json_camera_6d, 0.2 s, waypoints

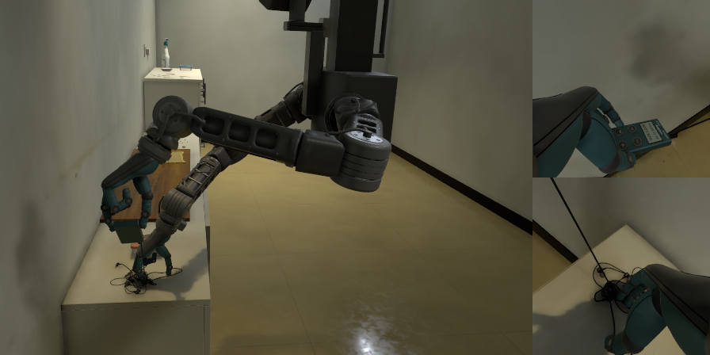R -325 287 1454, 15 94 32, -95 23 -21, 54, tips 15 13 124, 24 83 125, 7 81 125, -10 40 66. L -264 87 936, 5 99 12, 98 -7 17, 24, tips 16 -21 124, 17 -75 126, 6 -45 63, -10 -43 55. Base. Camera 715, 4 -96 -28
{"right": {"position": [-0.325, 0.287, 1.454], "rotation": [0.272, 0.271, -0.924, -0.950, 0.228, -0.213], "gripper": 0.054, "thumb": [0.015, 0.013, 0.124], "index": [0.024, 0.083, 0.125], "middle": [0.007, 0.081, 0.125], "ring": [-0.010, 0.040, 0.066]}, "left": {"position": [-0.264, 0.087, 0.936], "rotation": [-0.175, -0.105, 0.979, 0.983, -0.073, 0.168], "gripper": 0.024, "thumb": [0.016, -0.021, 0.124], "index": [0.017, -0.075, 0.126], "middle": [0.006, -0.045, 0.063], "ring": [-0.010, -0.043, 0.055]}, "base": [0.000, 0.000, 0.000]}

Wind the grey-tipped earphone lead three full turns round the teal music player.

{"right": {"position": [-0.324, 0.292, 1.457], "rotation": [0.269, 0.275, -0.923, -0.949, 0.241, -0.205], "gripper": 0.057, "thumb": [0.015, 0.013, 0.124], "index": [0.024, 0.083, 0.126], "middle": [0.006, 0.087, 0.126], "ring": [-0.010, 0.040, 0.066]}, "left": {"position": [-0.263, 0.083, 0.928], "rotation": [-0.173, -0.102, 0.980, 0.983, -0.073, 0.166], "gripper": 0.010, "thumb": [0.014, -0.047, 0.117], "index": [0.019, -0.047, 0.117], "middle": [0.006, -0.044, 0.063], "ring": [-0.010, -0.042, 0.056]}, "base": [0.000, 0.000, 0.000]}
